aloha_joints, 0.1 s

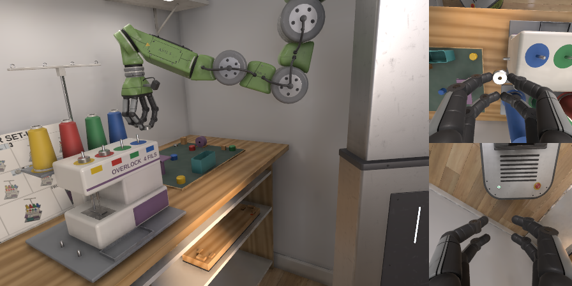R joints -28 -53 55 65 22 -78 -40, 229 -118 649, 0 0 -100, 0 100 0, 40, tips 18 -28 146, 18 28 147, -18 28 147, -18 -28 147. L joints 82 10 87 17 65 -153 -51, 152 677 1061, 0 0 -100, -83 56 0, 24, tips 18 19 146, 18 -21 146, -18 -8 143, -18 7 142. Torso joints 740. Base. Camera -737 454 1236, 96 0 -27, -2 -100 -7
[1.424, 0.183, 1.516, 0.304, 1.131, -2.678, -0.884, 0.19, 0.018, 0.019, 0.146, 0.018, -0.021, 0.146, -0.018, -0.008, 0.143, -0.018, 0.007, 0.142, -0.489, -0.932, 0.954, 1.127, 0.382, -1.355, -0.700, 0.32, 0.018, -0.028, 0.146, 0.018, 0.028, 0.147, -0.018, 0.028, 0.147, -0.018, -0.028, 0.147, 0.740, 0.000, 0.000, 0.000]

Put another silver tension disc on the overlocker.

[1.507, 0.342, 1.331, 0.324, 1.100, -2.642, -0.999, 0.07, 0.018, 0.009, 0.143, 0.018, -0.008, 0.142, -0.018, -0.007, 0.143, -0.018, 0.007, 0.142, -0.492, -0.932, 0.954, 1.126, 0.381, -1.355, -0.697, 0.32, 0.018, -0.028, 0.146, 0.018, 0.028, 0.147, -0.018, 0.028, 0.147, -0.018, -0.028, 0.147, 0.740, 0.000, 0.000, 0.000]
